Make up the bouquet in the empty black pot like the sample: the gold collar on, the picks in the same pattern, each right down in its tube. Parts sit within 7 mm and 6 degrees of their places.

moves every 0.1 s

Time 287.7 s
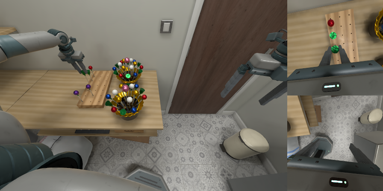C548 R600581320500600500596500471128e654514254 L390615415501598521600500497030e362537320

L532451475496500494500
L543459467494500492500
L549465463493500490500
L552470461492500488500e499491496
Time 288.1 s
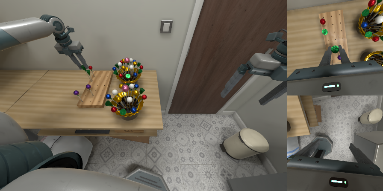C548 R600581320500600500596500471128e654514254 L402600406509598516600492498030e360534318

L554474459491500486500
L556478457490500485500
L557483456490500485500
L558489457491500485500
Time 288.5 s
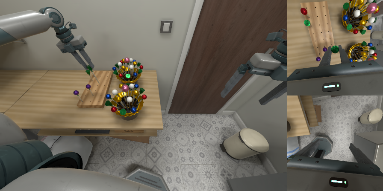C548 R600581320500600500596500471128e654514254 L420592393524597506597476499030e359532316

L558496457491501486500e500503501
L556508460492501487500e500503501
L551520463493500489500
L541533471494500491500
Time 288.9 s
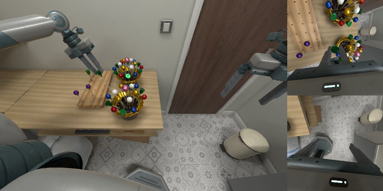C548 R600581320500600500596500471128e654514254 L438594380537593498593463502030e359534316

L531540478495500493500
L521539486
L515532490
L509519493
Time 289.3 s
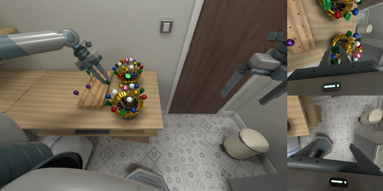C548 R600581320500600500596500471128e654514254 L447606374542590494591458503030e359538317

hold
hold
hold
hold
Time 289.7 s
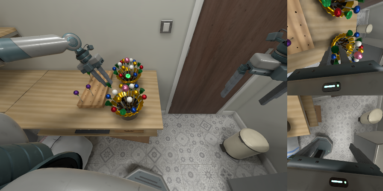C548 R600581320500600500596500471128e654514254 L448609373543590494590457503030e359538317

L502502499
L503505498
L505508496
L506511495
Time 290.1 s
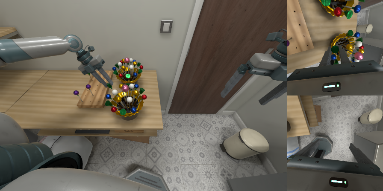C548 R600581320500600500596500471128e654514254 L449611373543590494590457503030e359539318

L508516494
L510521493e505501507
L511522492
L510518493
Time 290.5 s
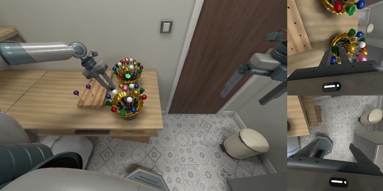C548 R600581320500600500596500471128e654514254 L452618371543590494590457503030e360540319

L506512495
L503505497
hold
hold
hold
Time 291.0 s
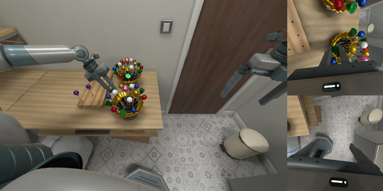C548 R600581320500600500596500471128e654514254 L453620370543590494590457503030e361540320

L501499499500500500512
hold
hold
L500499499
L495490500
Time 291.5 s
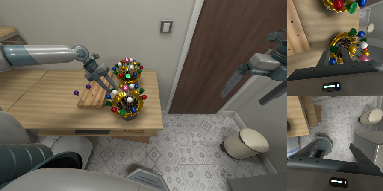C548 R600581320500600500596500471128e654514254 L453620370543590494590457503042e361540320

L486475504501500500500
L474467514502501501500
L463472528504502503500
L457483541506503505500e503492502
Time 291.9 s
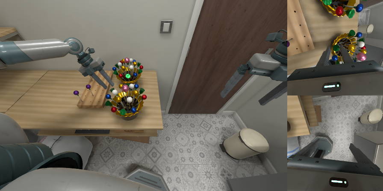C548 R600581320500600500596500471128e654514254 L446612375542591495591458502042e359540317

L454493550508504507500
L454498554510505509500
L454500555511505510500
L454501555512505510500
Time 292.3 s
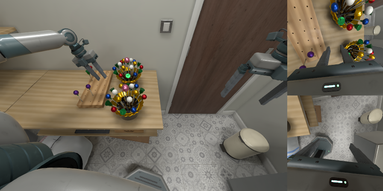C548 R600581320500600500596500471128e654514254 L431610392534594502594466493042e361537319

L454502555512505511500
L454503556513506511500e515496517
L454504556513506511500e517495519
L454505556513506511500
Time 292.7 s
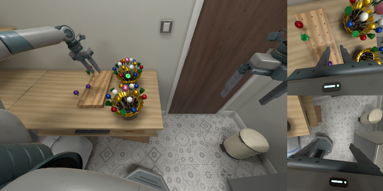C548 R600581320500600500596500471128e654514254 L416611411524596513596478483042e365537324

L455505556512505511500
L455505556512505511500
L456506556511504510500
L458508554510504508500
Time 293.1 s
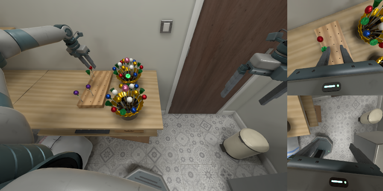C548 R600581320500600500596500471128e654514254 L401613430515596524597491475042e371538331

L461510551509503507500
L469510539507502505500
L482506524
hold
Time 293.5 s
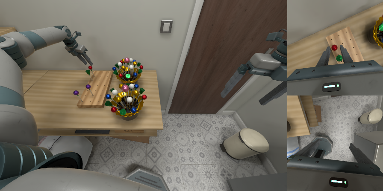C548 R600581320500600500596500471128e654514253 L390617444510595530596499472042e379542338

hold
L500498499501500501500
Le505498504
hold
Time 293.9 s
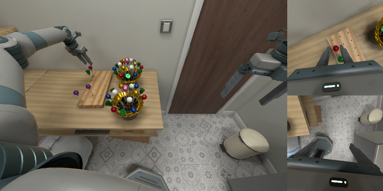C548 R600581320500600500596500471128e654514254 L389617445509594531596500472042e380542339

hold
hold
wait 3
L500498498
L500498497
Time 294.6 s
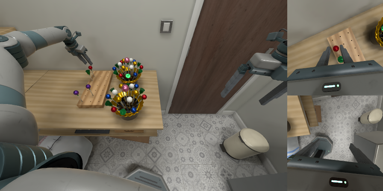C548 R600581320500600500596500471128e654514253 L389617445509594532596500472042e380542338

hold
hold
L501498498
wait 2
L501512499
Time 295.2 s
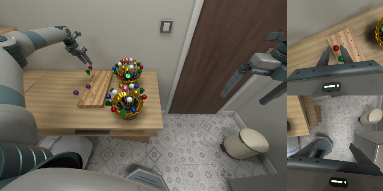C548 R600581320500600500596500471128e654514253 L389617445509594532596500472042e380541338

L501525499
L501532498
L501527499
L500516498
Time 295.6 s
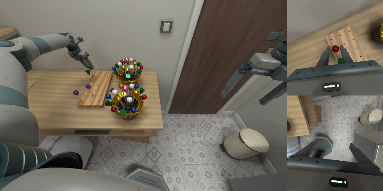C548 R600581320500600500596500471128e654514253 L389626445509594531596500472042e381546339

L500507498
hold
L501498498500500500497
L501498499500500500496
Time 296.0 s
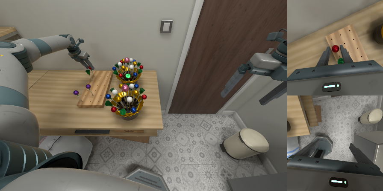C548 R600581320500600500596500471128e654514253 L389627445509594532596500472038e380547339

hold
L500499499500500500497
hold
L500498498500500500497
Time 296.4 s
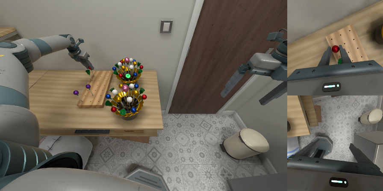C548 R600581320500600500596500471128e654514253 L389628445509594531596500472032e381547339

L501498498
L501498498500500500497
hold
hold
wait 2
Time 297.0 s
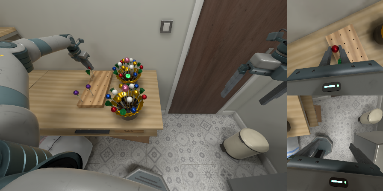C548 R600581320500600500596500471128e654514253 L389628445509595531596500472030e381547339

L501483498
L502466497e501482500
L506448494500501500500
L512441488499504499500
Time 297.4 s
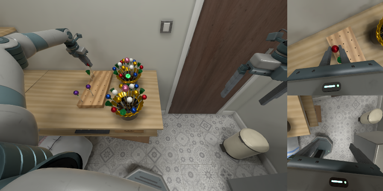C548 R600581320500600500596500471128e654514253 L390617444510595531596500471030e380543338

L525446476498508497500
L538455466496513494500
L547465459495517492500
L550470456494520491500e489490488
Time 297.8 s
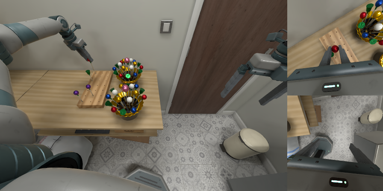C548 R600581320500600500596500471128e654514254 L402603434520595526590493458030e374536333

L549475457494521491500e493493493
L548479459493522490500e498494496
L546483461493522490500
L546485463493522490500
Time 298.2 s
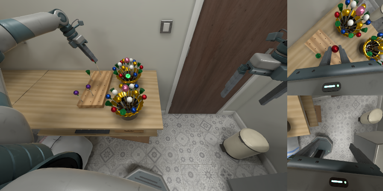C548 R600581320500600500596500471128e654514254 L417596421534593512576480438030e371534330

L546487464493522490500
L546488464493522490500
L547491463494522490500e509502509
L548492462494522490500e510502509
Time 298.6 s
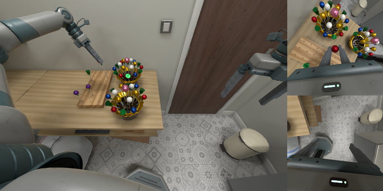C548 R600581320500600500596500471128e654514254 L433593409545589495556468423030e373535331

L550495460494521490500e511504511
L553499458493521490500e513506512
L554508456494520491500e512509512
L551517456494519491500e511513511
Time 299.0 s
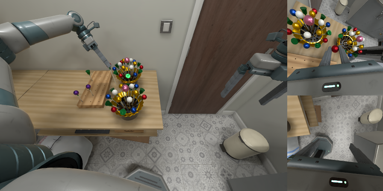C548 R600581320500600500596500471128e654514254 L450593395551583478532458415030e376536334

L540530461495515493500e509516510
L528538468496512494500
L517539477
L510532482
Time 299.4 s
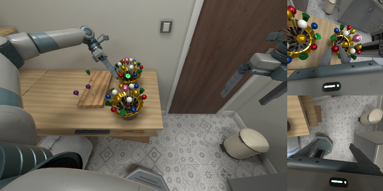C548 R600581320500600500596500471128e654514253 L459605385552579467518452414030e377541336

L505519489500501499500
hold
L501502498
hold
